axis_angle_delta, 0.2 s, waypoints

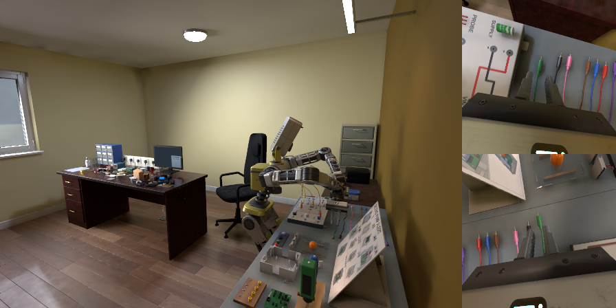R 441 -223 68, 0 -61 -79, -100 1 0, 19. L 442 165 67, 1 51 -86, 100 -1 0, 26. Base. Camera 503 -1554 671, -46 87 -17, 89 46 -2

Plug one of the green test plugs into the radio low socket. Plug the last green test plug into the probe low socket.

right position: 0.0 -1.8 -2.7; rotation: -1.00 -0.01 0.00 8.8; gripper: 1.9
left position: 0.2 1.7 -2.7; rotation: 1.00 0.02 0.01 9.3
base: 0.0 0.0 0.0
